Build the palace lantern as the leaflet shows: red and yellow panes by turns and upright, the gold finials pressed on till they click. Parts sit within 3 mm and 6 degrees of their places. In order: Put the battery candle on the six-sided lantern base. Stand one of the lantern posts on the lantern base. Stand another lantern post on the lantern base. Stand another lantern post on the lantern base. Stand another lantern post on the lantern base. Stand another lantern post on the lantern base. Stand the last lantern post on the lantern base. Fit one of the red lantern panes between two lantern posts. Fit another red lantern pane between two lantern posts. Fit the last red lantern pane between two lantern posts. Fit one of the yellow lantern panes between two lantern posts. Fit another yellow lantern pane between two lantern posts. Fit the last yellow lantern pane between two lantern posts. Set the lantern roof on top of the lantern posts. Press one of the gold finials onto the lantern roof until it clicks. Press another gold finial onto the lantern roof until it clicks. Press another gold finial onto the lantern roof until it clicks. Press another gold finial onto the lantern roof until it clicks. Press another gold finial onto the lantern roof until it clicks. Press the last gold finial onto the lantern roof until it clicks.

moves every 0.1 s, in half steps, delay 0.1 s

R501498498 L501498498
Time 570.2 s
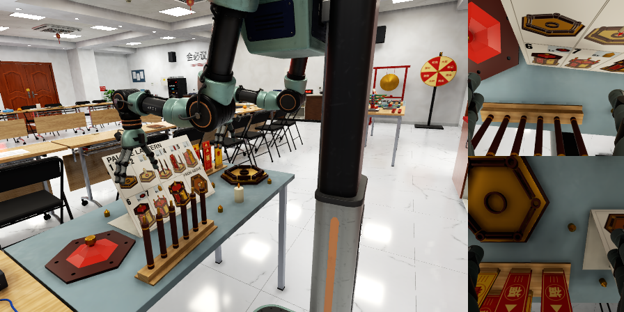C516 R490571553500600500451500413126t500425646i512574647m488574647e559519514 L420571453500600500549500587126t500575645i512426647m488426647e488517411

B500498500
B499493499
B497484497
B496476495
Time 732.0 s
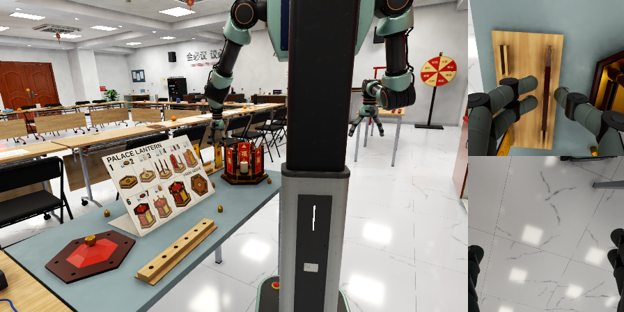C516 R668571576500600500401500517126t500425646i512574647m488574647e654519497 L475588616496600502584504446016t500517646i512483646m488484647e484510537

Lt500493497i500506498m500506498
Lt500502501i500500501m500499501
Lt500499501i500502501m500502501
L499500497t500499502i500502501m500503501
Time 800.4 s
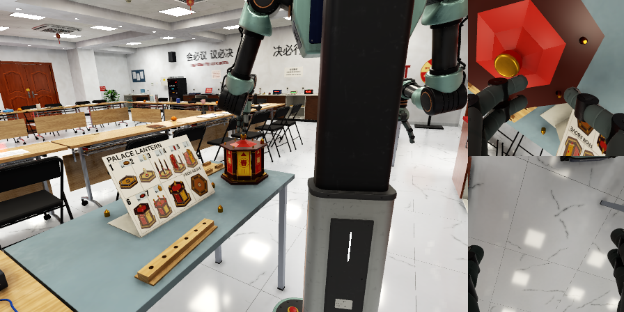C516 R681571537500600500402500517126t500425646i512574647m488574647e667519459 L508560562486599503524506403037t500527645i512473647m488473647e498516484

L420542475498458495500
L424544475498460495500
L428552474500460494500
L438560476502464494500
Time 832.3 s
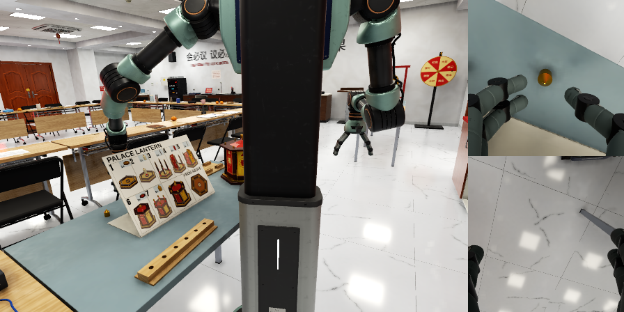C516 R633582531500600500402500517126t500425646i512574647m488574647e619530453 L379610510500600498517502598038t500528645i512473647m488473647e412500461

hold
hold
hold
hold
L503496497
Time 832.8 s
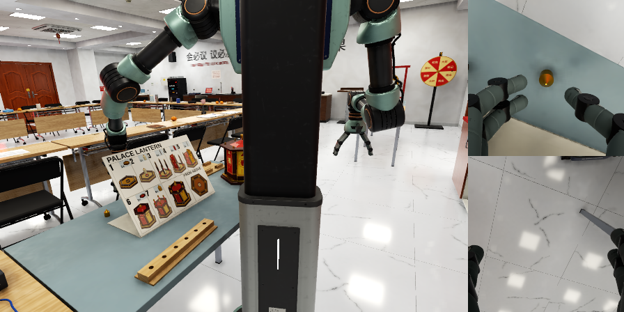C516 R633582531500600500402500517126t500425646i512574647m488574647e619530453 L379610510500600497518503598038t500528645i512473647m488473647e413500461

hold
hold
hold
L500522500t500495500i500506500m500506500
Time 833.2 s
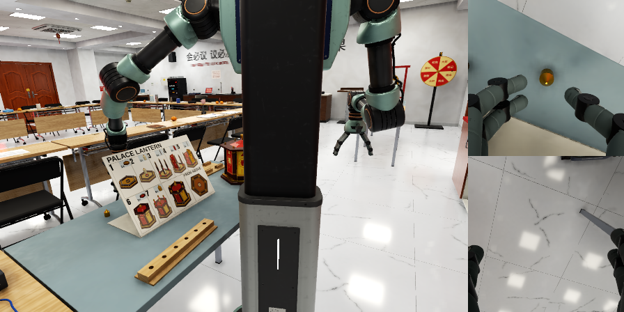C516 R633582531500600500402500517126t500425646i512574647m488574647e619530453 L380610510500600497518503598038t500528645i512473647m488473647e412499461

L501546503499498502500
L506552502t500495500i500506500m500506500
L502538501t500496499i500504499m500504499
L501522498t500485495i500512496m500512496
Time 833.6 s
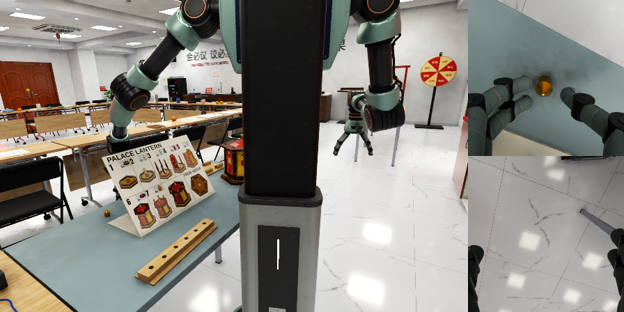C516 R633582531500600500402500517126t500425646i512574647m488574647e619530453 L380618511499600497517503599027t500523645i512478647m488479647e418507465

Lt500495499i500504499m500505499
L501498496t500489496i500510497m500509497
Lt500507503i500495502m500494502
Lt500508503m500493502
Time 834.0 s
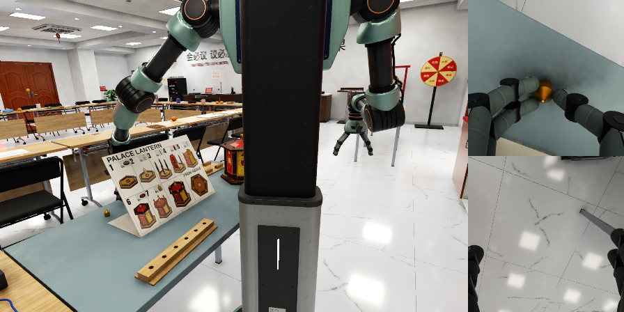C516 R633582531500600500402500517126t500425646i512574647m488574647e619530453 L380620511499600497517503599013t500515643i512485645m488486645e421509468

Lt500497500i500503500m500503500
L501500498t500483493i500513495m500514495
Lt500474487i500520492m500521491
L501500496501502498500t500502501i500498501m500499501
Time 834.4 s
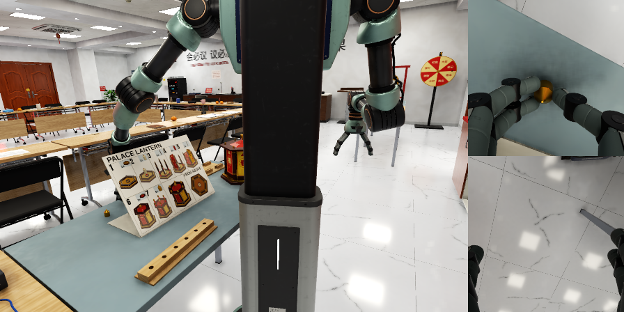C516 R633582531500600500402500517126t500425646i512574647m488574647e619530453 L380620511499600497517503599010t500514643i512487645m488487645e421509468

L501494496t500494498i500504499m500505498
L501486498t500485494i500512496m500513496
L504476506t500478489i500517493m500517493
L510466519498502499500
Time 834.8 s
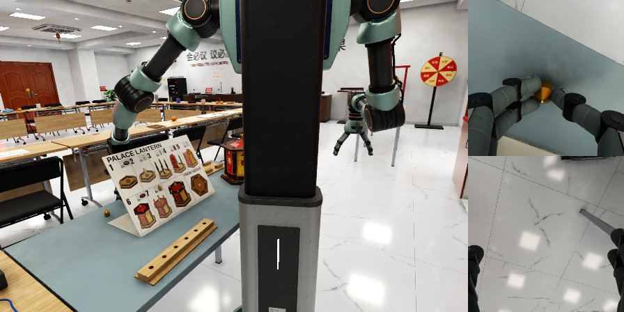C516 R633582531500600500402500517126t500425646i512574647m488574647e619530453 L380619511500600497518503598009t500513643i512488645m488487645e420509467

L523460541496506499500t500479489i500517493m500518492
L537454564497508497500
L548448581497510497500
L554446588496512499500
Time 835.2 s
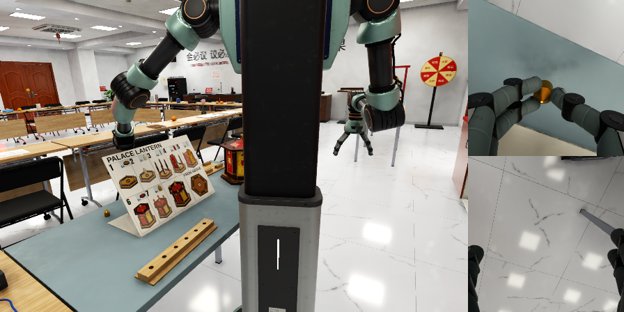C516 R633582531500600500402500517126t500425646i512574647m488574647e619530453 L385611521501600495522504597008t500513643i512488645m488487645e417506467

L557446585496512499500
L561446580498510499500
L562444578500510500500
L563444576500510500500
